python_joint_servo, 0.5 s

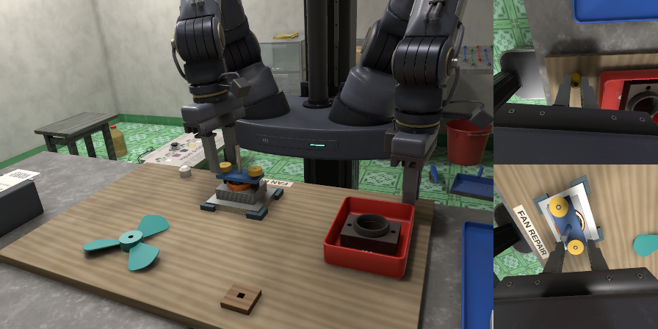R joints -39 43 -22 97 1 48 127, 458 -33 98, 0 8 -100, 96 -27 -2, 36. L joints 13 26 0 115 -32 39 -84, 399 293 47, 0 0 -100, 99 -12 0, 15. Torso joints 540. Base. Camera 1042 336 386, -80 -44 -40, -44 89 -9
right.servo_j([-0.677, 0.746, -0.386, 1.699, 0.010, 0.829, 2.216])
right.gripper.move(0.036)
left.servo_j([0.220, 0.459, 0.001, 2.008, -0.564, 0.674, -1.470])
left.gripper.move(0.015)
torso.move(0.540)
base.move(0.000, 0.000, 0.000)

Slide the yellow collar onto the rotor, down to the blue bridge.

right.servo_j([-0.527, 0.801, -0.312, 1.432, -0.077, 1.021, 1.833])
right.gripper.move(0.045)
left.servo_j([0.067, 0.351, 0.069, 1.955, -0.484, 0.894, -1.298])
left.gripper.move(0.000)
